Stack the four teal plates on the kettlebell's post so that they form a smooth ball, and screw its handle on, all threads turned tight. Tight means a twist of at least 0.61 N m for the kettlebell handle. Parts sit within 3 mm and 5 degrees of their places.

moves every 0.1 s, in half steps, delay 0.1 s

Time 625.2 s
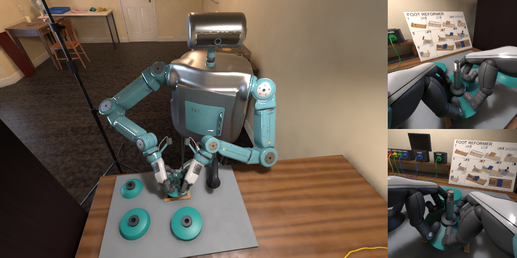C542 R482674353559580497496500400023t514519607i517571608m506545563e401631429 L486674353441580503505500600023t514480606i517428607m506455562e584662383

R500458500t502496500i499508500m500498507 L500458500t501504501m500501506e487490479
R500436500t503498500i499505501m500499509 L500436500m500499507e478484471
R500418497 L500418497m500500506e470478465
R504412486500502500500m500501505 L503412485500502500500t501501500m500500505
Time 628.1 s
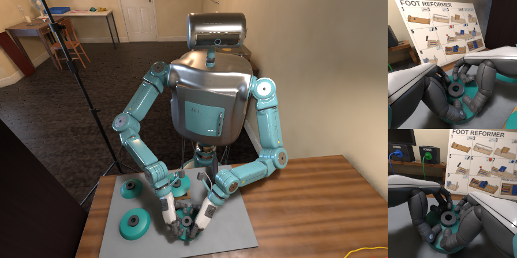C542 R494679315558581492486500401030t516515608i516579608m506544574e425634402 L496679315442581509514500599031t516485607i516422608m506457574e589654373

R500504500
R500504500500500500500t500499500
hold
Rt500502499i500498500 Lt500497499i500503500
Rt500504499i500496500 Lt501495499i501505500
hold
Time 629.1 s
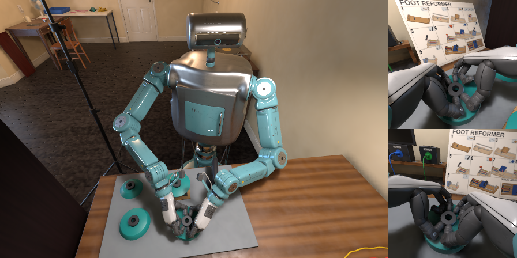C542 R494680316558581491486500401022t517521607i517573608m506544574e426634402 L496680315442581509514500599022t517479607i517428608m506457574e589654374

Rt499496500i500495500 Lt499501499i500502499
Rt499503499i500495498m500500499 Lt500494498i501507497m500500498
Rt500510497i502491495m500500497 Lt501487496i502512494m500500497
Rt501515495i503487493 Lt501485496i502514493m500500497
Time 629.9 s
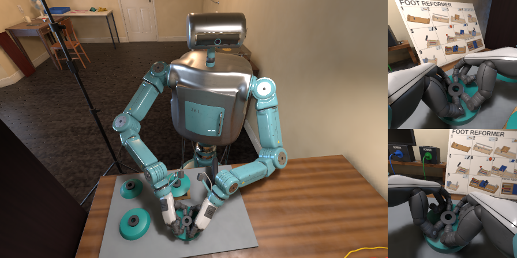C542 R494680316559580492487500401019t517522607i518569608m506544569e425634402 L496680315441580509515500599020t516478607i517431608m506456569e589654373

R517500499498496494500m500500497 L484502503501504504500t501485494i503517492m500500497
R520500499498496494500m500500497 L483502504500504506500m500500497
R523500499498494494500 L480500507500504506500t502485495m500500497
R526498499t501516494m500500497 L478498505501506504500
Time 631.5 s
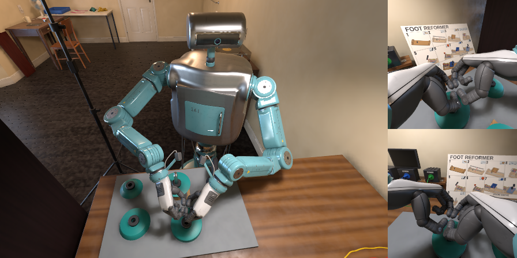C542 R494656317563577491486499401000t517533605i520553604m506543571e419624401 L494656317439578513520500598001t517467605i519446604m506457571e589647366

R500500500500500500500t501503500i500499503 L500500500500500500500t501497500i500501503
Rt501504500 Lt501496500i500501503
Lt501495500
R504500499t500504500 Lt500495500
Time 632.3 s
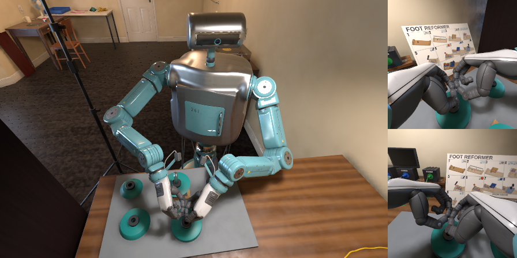C542 R493656317561578491485500401000t518538606i519554607m506544575e419624401 L495656317439579512519500598000t517462607i519445608m506456574e589647366

R499510493501504507500t498481500i496524499 L505510493t499518500i497477498
R501530489t497484501i498515500 L505530488499498498500t497517500i498485500
R502552490500498500500t499489501i499506501 L505554488500496500500t498511500i499493501
R502564493500496500500 L503566495500496500500i500499501
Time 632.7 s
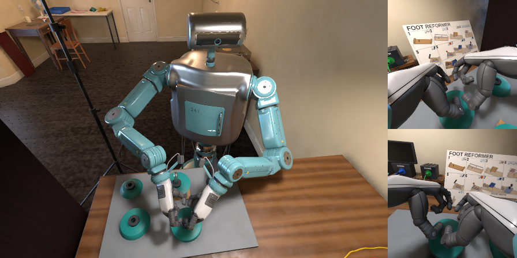C542 R493660316558581490483500401028t515519607i516580607m506544575e421624400 L496659315442581510517500599028t516482607i516421607m506456574e589647366

R502566496500496500500i500499501 L502566499
R500556497 L502556499500498500500t501501500
R499542498 L500540500
R500526500 L498526501500498500500
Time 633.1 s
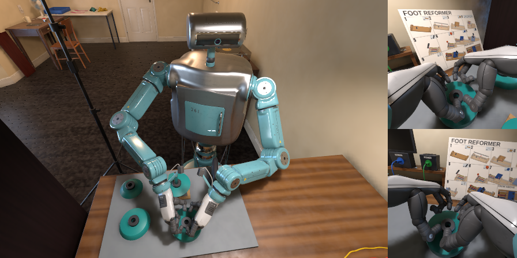C542 R493672315558581491486500401031t516515607i516579608m506544575e424630401 L496672314442581509515500599031t516484608i516421608m506456574e589651370

hold
hold
L502500499
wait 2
R499508498503498500500 L500508497
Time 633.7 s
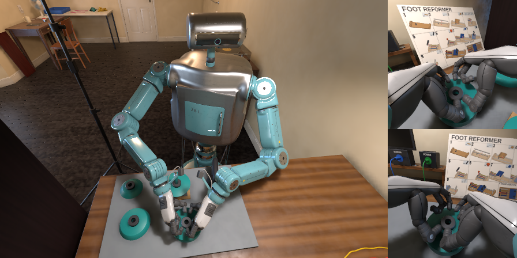C542 R493675315558581491486500401031t516515607i516579608m506544575e425632402 L496675315442581509514500599031t516485608i516421608m506456574e589653372

R497518497e505494493 L502516496502500499500
R500522497504500499500 L500520497504500499500
R502522499504500499500 L499520498
R502518499503500500500 L498518501503500500500
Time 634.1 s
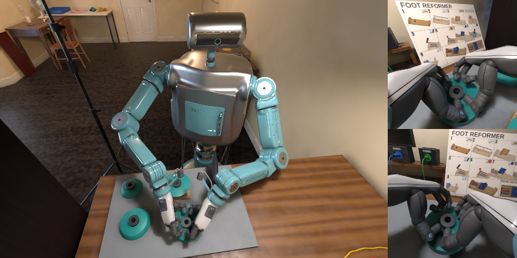C542 R493677315558581493486501401031t516515607i516579608m506544575e425631401 L496677314442581509514499599031t516485608i516421608m506456574e589653372

R502512499 L498512501
R501508502 L500506500502500499500
R501506502503500500500 L500506500
hold
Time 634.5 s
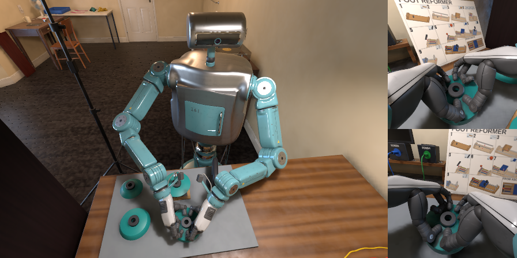C542 R493680314559581494486502401030t516515607i516578607m506544575e426632401 L496680314442581511514497599031t516485608i516421607m506456574e588653372

Li499500501
Rt500502499i500497501 Lt500498499i500503501
Rt500504499i500495500 Lt500496499i500505501
Li500505500
Rt501505499i501495500 Lt500494499i500505500
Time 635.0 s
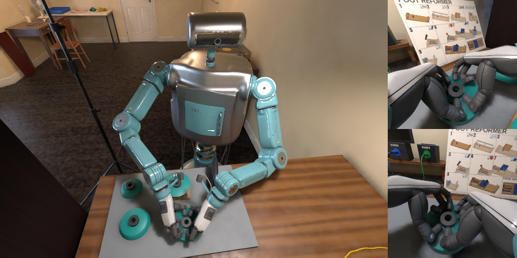C542 R493680314559581494486503401029t516516607i516577607m506544575e427632400 L496680314442581511514497599030t516484607i516422607m506456574e588653372

Rt501504500i501495501 Li500505500
Lt501497500
Rt500498500i500496500 Lt500503500i500505500
Ri500495500 Li500504500
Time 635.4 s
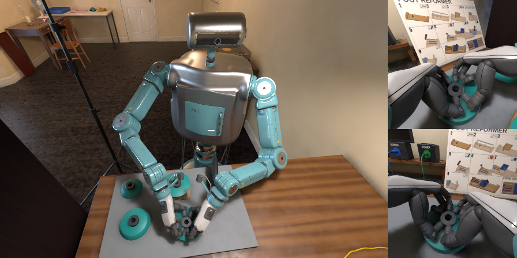C542 R493680314559581495486503401021t516521606i517571607m506544575e427632400 L496680314442581511514497599022t516479606i517428607m506456574e588653372

Ri500495500 Li501504501
Rt500502499i500498499m500500499 Lt500495499i500504499m500500499
Rt500509498i501493497m500500497 Lt501488497i502509496m500500497
Rt501515496i502488494 Lt501484496i502514493
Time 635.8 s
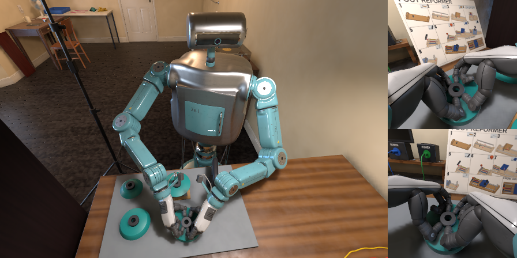C542 R493680314559581495486503401021t516519606i517567608m506544574e427632400 L496680314442581511514497599022t516481606i517432608m506456574e588653372

R501504502t501515496i502486494m500500497 Lm500500497
R503506500499500498500t502516495i503484493m500500497 L497504503501500502500t502484495i503517492m500500497
R507506499500498497500m500500497 L494504502503502503500m500500497
R510506499500498497500i503483492m500500497 L491506502501504504500i503517492m500500497
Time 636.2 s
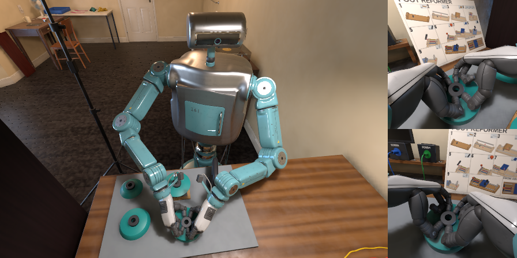C542 R493680314559581495487503401019t516522607i517569608m506544571e426632401 L496680314442581511514497599020t516478606i517431608m506456570e588653372

R514506498499498496500m500500497 L487506503501504504500m500500497
R516506497500496494500 L484504503501504504500
R519506497500496494500m500500497 L480504504501504504500m500500497
R523506496499496496500 L478504505502504506500
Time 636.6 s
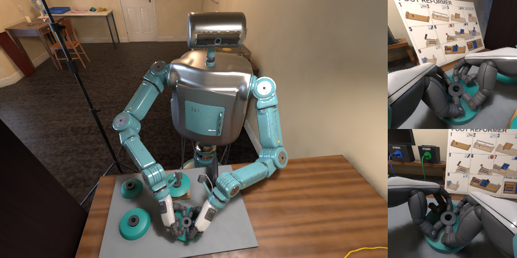C542 R493680314561579495488503401019t516522607i517568608m506544567e426632401 L496680314440579512516497599020t516478607i517431608m506456566e589653372

R526506496499496496500i503484493m500500497 L475506505502504506500
Lm500499498
R524506498500496497500
Rm500501499
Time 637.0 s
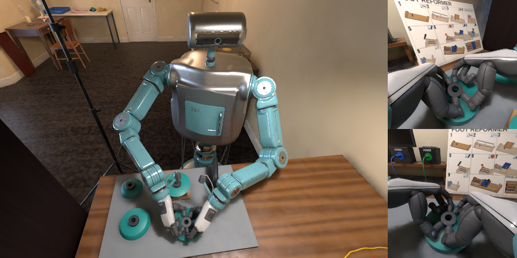C542 R494680314563578496489503401019t516522607i517569608m506544564e426632401 L495680314438578513517497598020t515478606i517430608m506456564e589653373

hold
hold
R524502498 L478502505
R524500498 L478500505
R524496498 L478496505
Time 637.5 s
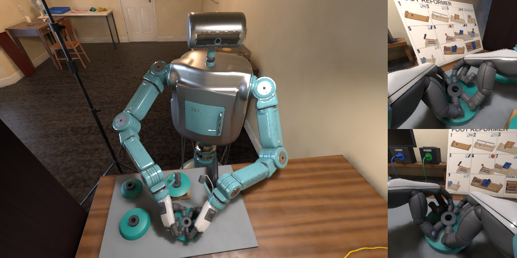C542 R494680314563577496490503401020t516522607i517569608m506545563e426632401 L495680314438578513517497598021t515478606i517430608m506455563e589653373

R524492498 L480492504
R524488498 L480488504
R524484498 L480482504
R524480501 L480478507
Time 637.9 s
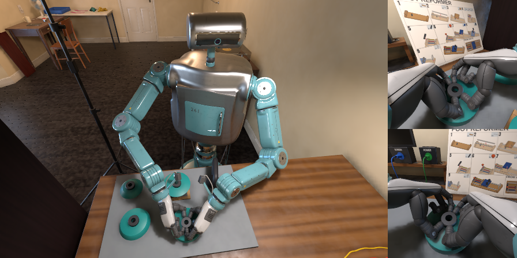C542 R494679314563578497490504401020t514522607i517569608m506545563e426632401 L495679314439578514517496598020t514478606i517430608m506455563e589653372

R524476501 L480474507
Le494492490
hold
hold
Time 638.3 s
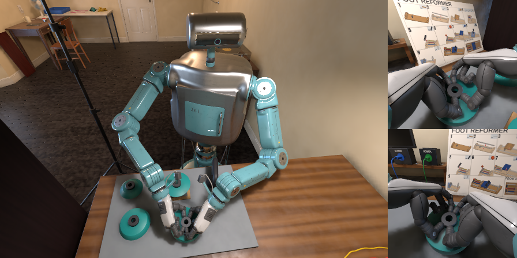C542 R494678314563578497489504401020t513522607i517569608m506545563e426631400 L495678314439578514517496598020t513478607i517430608m506455563e589652371

hold
hold
R523472502 L481470508
R524454503 L479452510
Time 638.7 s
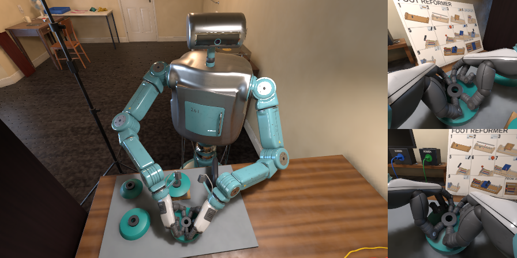C542 R494678314563578497489504401020t513522607i517569608m506545563e426631400 L495678314439578514517496598020t513478607i517430608m506455563e589652371

R522432507 L479430513498504504500
R520424512497498497500e486468493 L479420518498506504500
R520418517497500497500 L475416524498508504500
R518420524499500498500 L473418531500508503500
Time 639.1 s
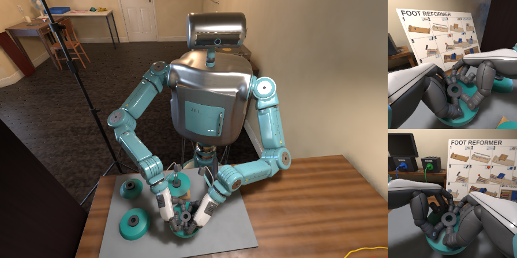C542 R494666315563578496488504401020t513522607i517569608m506545563e423627400 L494666315439578514518496598020t513478607i517430608m506455563e589649369

R514424532499500498500 L471422540500508503500
R511430541497500497500 L468428548500508503500
R509438550497500497500 L466436558500508503500
R508444556497500497500 L464442565498510504500
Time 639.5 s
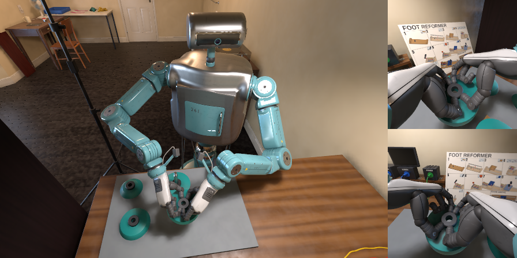C542 R491653322562578493485504401020t513522607i517569608m506545563e416622403 L492653322440578516521496598020t513478607i517430608m506455563e588646366

R506454563497500497500 L462452572498510504500
R505464567500500497500 L461462578500510503500
R504474570500500497500e469490529 L461472581500510503500
R504478570 L459478582501510504500
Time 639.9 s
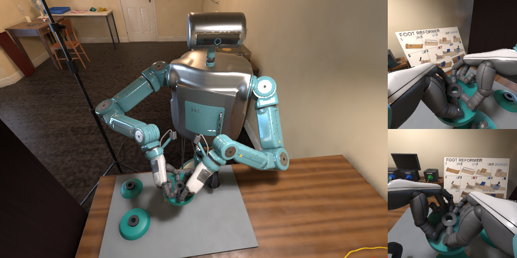C542 R487646335562578491481504402020t513522607i517569608m506545563e408621410 L488646335440578518524497597020t513478607i517430608m506455563e585646365

R504484570497498497500 L459484582e466506500
R505488567 L460486579500508503500
R509490553 L465488567
R514490538 L469490550
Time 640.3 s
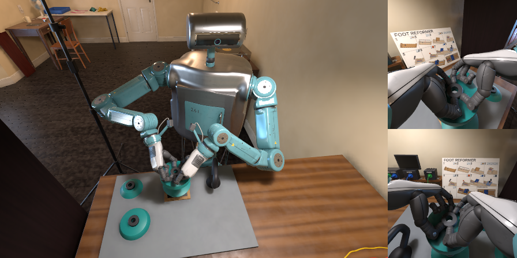C542 R483645348563577489479504402020t512522607i517569608m506545563e400620419 L484645348440578519526496596020t512478607i517430608m506455563e581648366

R520492520 L475490532
L480490520
hold
hold
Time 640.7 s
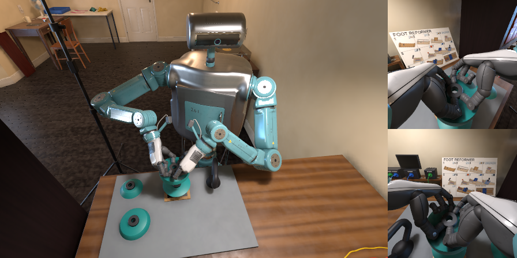C542 R482645352563577490479504402020t512522607i517569608m506545563e398620423 L483645351440578519526496596020t512478607i517430608m506455563e578649367

hold
R527494504499494496500 L482494516500506500500
R528500505501496492500 L483500517502506496500
R525510505 L483510517
R524518503 L482518516
